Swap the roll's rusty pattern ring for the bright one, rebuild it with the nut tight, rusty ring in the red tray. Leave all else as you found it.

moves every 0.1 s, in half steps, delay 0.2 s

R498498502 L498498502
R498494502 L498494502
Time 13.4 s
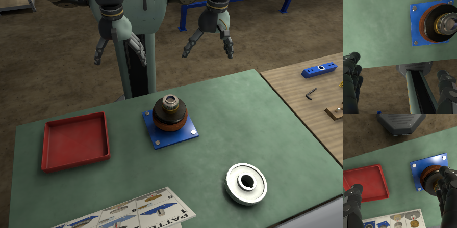C552 R461612392501600500599499516126t500425645i523574647m500574647r477574647e387538402 L531609400499600500401499483126t500576645i523426647m500426647r477426647e575536461

R498482502e502484498 L498480502e499482496
R498464502e500466498 L496464503e499464496
R496452503e500456500 L496452503e497454496
R496446503e501454504 L498446502e496454499
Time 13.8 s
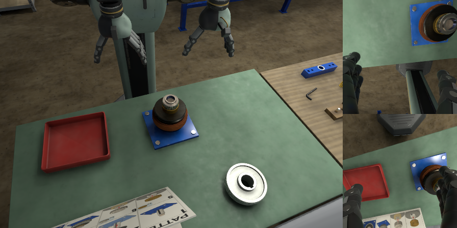C552 R461609392501600500599499516126t500425645i523574647m500574647r477574647e387536402 L531606400499600500401499483126t500576645i523426647m500426647r477426647e575535461

R498452502e502458502 L498450500e495456497
R498460502e502462498 L498458500e497460496
R498462500e502462498 L498462502e499462496
R498470500e501466496 L498470502e503464495
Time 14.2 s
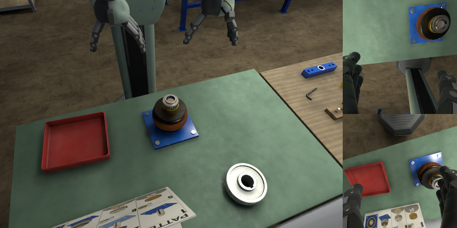C552 R460598392501600500599499516126t500425645i523574647m500574647r477574647e387526402 L531595400499600500401499483126t500576645i523426647m500426647r477426647e574525461

R498484502e501480494 L496484503e503478493
hold
hold
hold
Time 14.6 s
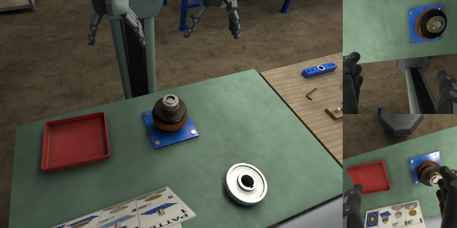C552 R460593392501600500599499516126t500425645i523574647m500574647r477574647e387519402 L531591401499600500401499483126t500576645i523426647m500426647r477426647e575518461

L498496502
hold
B506498506
B518495516
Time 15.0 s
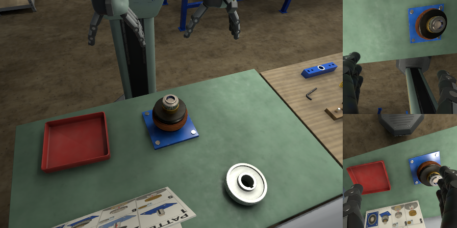C552 R461593392501600500599499516126t500425645i523574647m500574647r477574647e387519402 L531590400499600500401499483126t500576645i523426647m500426647r477426647e575518461

B531492528
B541489536
B545488540
B545489540
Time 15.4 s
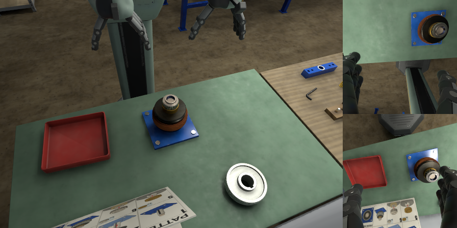C552 R466593384501600500597499522126t500425645i523574647m500574647r477574647e391520391 L536590397499600499403499477126t500576645i523426647m500426647r477426647e576518459

B540490537
B530492529
B518495517
hold
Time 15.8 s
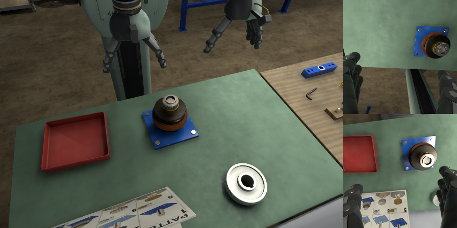C552 R478594365501600501594499533126t500425645i523574647m500574647r477574647e402519365 L545591386499600500406499466126t500576645i523426647m500426647r477426647e578518454

hold
hold
hold
hold
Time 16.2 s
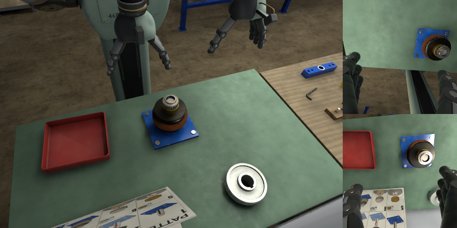C552 R479593364501600500594499535126t500425645i523574647m500574647r477574647e405519359 L547590386499600499407499464126t500576645i523426647m500426647r477426647e579518454

hold
hold
hold
R497498505
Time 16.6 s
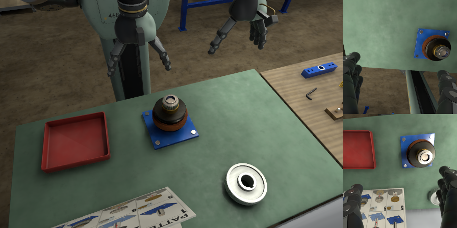C552 R480594363501600500594499535126t500425645i523574647m500574647r477574647e405519359 L547591385499600500407499464126t500576645i523426647m500426647r477426647e578518453

Lt500503499i500497499m500497499r500497499
Lt500512493i500488494m500488494r500488494
Lt500520486i500479488m500479488r500479488
Lt500522483i500476484m500476484r500476484
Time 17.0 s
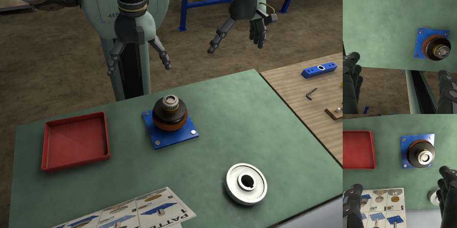C552 R479593363501600500594499535126t500425645i523574647m500574647r477574647e405519358 L547590385499600500407499464126t500577644i523425646m500425646r477425646e578518453

Lt500519484i500481486m500481486r500481486
hold
Li500495496m500495496r500495496
hold
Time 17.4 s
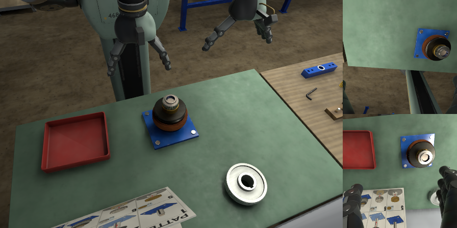C552 R480594363501600500594499535126t500425645i523574647m500574647r477574647e405519358 L547590385499600500407499464126t500599628i523399630m500399630r477399630e578518453

hold
Rt500496498i500504498m500504498r500504498
Rt500488493i500512494m500512494r500512494
Rt500479485i500522487m500522487r500522487
Rt500476482i500524484m500524484r500524484
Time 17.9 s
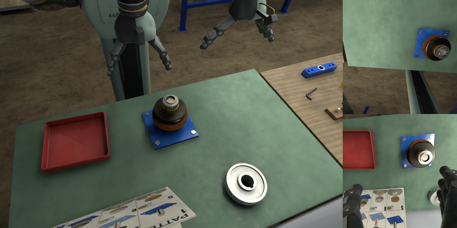C552 R480594363501600500594499535126t500423644i523575646m500575646r477575646e405519358 L547590385499600500407499464126t500602625i523397629m500397629r477397629e578518453

Rt500481485i500519487m500519487r500519487
Rt500488490
hold
Ri500501499m500501499r500501499
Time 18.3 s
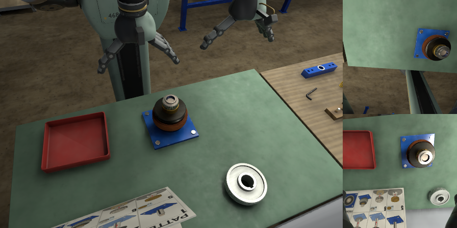C552 R480594363501600500594499535126t500401629i523600631m500600631r477600631e405519358 L547590385499600500407499464126t500602625i523397629m500397629r477398629e578518453

Rt500502501i500499500m500499500r500499500 L496500501t500499501i500501501m500501501r500501501
R494500499500490500500t500506505i500495503m500495503r500495503e497492507 L487508498500508500500t500496504i500505503m500505503r500505503e493492493
R489502498500474502500i500495503m500495503r500495503e491480518 L475518495500520498500t500492507i500509505m500509505r500509505e484484489
R483506497500460500500i500495503m500495503r500495503e485468529 L460530492500534498500t500489509i500512507m500512507r500512507e481488477
R479508496500446500500t500505504i500495503m500495503r500495503e477460539 L447540488500546500500t500488510i500512508m500512508r500512508e484496462
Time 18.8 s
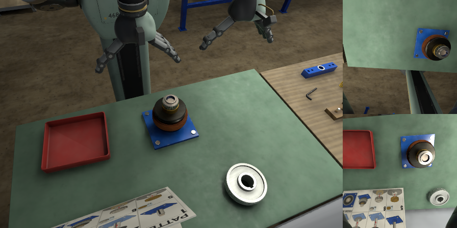C552 R479594363500600500592500538126t500400627i523601630m500601630r477601630e405519359 L546591385499600500406499467126t500602625i523399630m500399630r477399630e578517453

R475508495500436500500i500495502m500495502r500495502e478470531 L436552484500556500500t500489509i500512508m500512508r500512508e486500448
R474508493502430500500t500504503i500499501m500499501r500499501e476486515 L425562482500566500500t500489508i500511508m500511508r500511508
R472510493502426500500t500499500 L420566479500570502500t500489507i500511507m500511507r500511507e481514424
R472510493500426500500t500500501i500499501m500499501r500499501 L420566479500570502500t500488507i500512506m500512506r500512506
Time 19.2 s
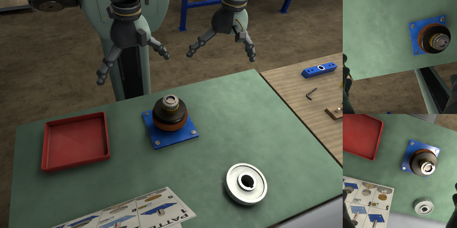C552 R476595362500600500571500571126t500405631i523594634m500594634r477594634e401511366 L535600382500600500400500500126t500591635i523412638m500412638r477412638e574515446

R474510493500424500500t500505503i500495503m500495503r500495503 L419566481498570502500t500489506i500512504m500512504r500512504
R475508495502424500500t500502501i500501499m500501499r500501499 L419564481498570502500t500490504i500512502m500512502r500512502
R475508497500430500500t500501500i500499500m500499500r500499500 L427558484498564502500t500491502i500507501m500507501r500507501
R477508496500438500500 L438552486498556500500i500506500m500506500r500506500
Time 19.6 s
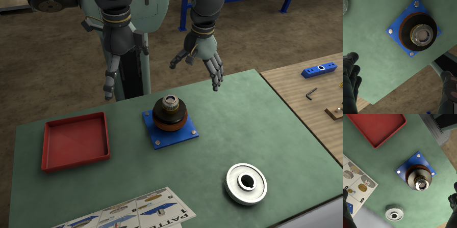C552 R470598360500600500521500598126t500406633i523593635m500593635r477593635e395511367 L518616377500600501414500551126t500579643i523426646m500426646r477426646e567518428

R483506497500450500500 L453540489498542500500t500496500i500504500m500504500r500504500
R487504498500462500500 L466528492500530502500t500497500i500504500m500504500r500504500
R494502499500478500500 L481514496500516502500t500496500
Lt500496500
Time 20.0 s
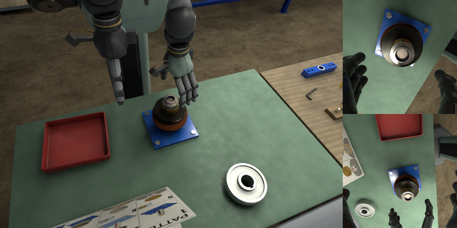C552 R465600358500600500474500597126t500407633i523592635m500592635r477592635e391511368 L504627373500600500443500582118t500570645i523435647m500435647r477435647e558521414

L500498502498502500500t500499500
R501498504 Lt500496501i500503500m500503500r500503500
Lt500499500i500499500m500499500r500499500
Lt500498500i500499500m500499500r500499500
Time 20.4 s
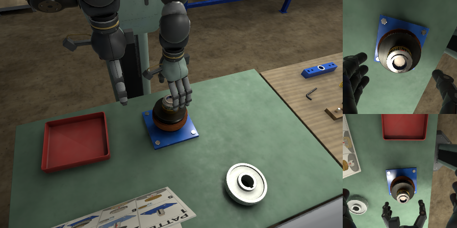C552 R464600358500600500465500594126t500407633i523592635m500592635r477592635e391511368 L502629373500600500449500586112t500567645i523437647m500437647r477437647e556522412

hold
hold
R499498504 L501498504
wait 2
L498498502
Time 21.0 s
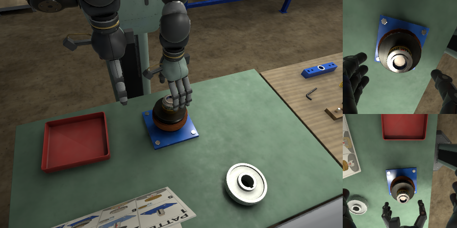C552 R464600358500600500465500594126t500407633i523592635m500592635r477592635e391511368 L502629373500600500449500586110t500565645i523437647m500437647r477437647e556522412

hold
L498506502t500498500i500503500m500503500r500503500e493500495
L496526501t500494500i500506500m500506500r500506500
L496540499t500491500i500509500m500509500r500509500
L496548499t500490499i500511500m500511500r500511500
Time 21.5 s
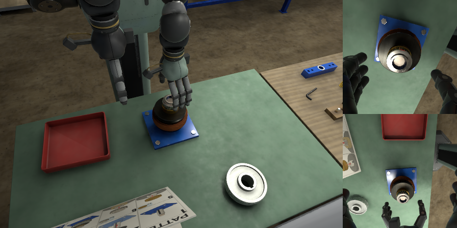C552 R464600358500600500465500594126t500407633i523592635m500592635r477592635e390511368 L502630373500600500449500586110t500564645i523437647m500437647r477437647e556522412

L496540499t500492499i500512500m500512500r500512500
L498520500t500494500i500512500m500512500r500512500
Lt500495500i500512500m500512500r500512500
Lt500494500i500512500m500512500r500512500
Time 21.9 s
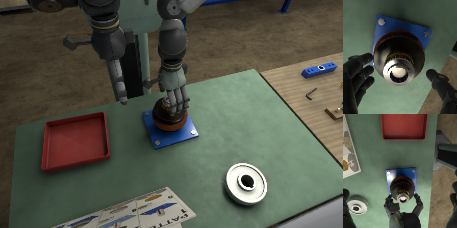C552 R464600358500600500465500594126t500407633i523592635m500592635r477592635e391511368 L501639372500600500449500586088t500555645i523449647m500449647r477449647e555527406

L498498502t500492500i500512500m500512500r500512500
R500498502 Lt500491500i500512500m500512500r500512500
Lt500490500i500512500m500512500r500512500
Lt500490500i500512500m500499500r500512500
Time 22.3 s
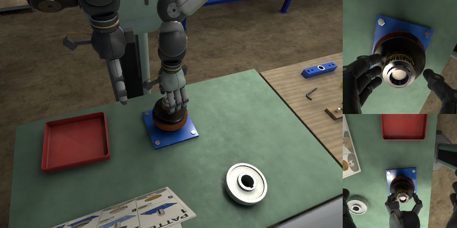C552 R464600359500600500465500594126t500407633i523592635m500592635r477592635e390511368 L501640372500600500449500586069t500549645i523462647m500462647r477462647e555527406

Lt500490500i500512500r500512500
Lt500489500i500512500
Lt500488500i500511500r500499500
Lt500491500i500499500r500499499
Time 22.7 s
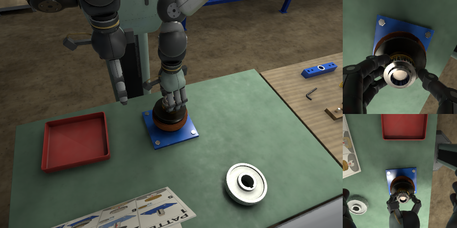C552 R464600358500600500465500594126t500407633i523592635m500592635r477592635e391511368 L501640372500600500449500586056t500539645i523476647m500465647r477474647e555527406

L499500504t500492498i500505498m500505499r500508497
Lt500482494i500511495m500511498r500517495
Lt500473490i500519493m500517497r500523494
L500498502500488500500r500521494
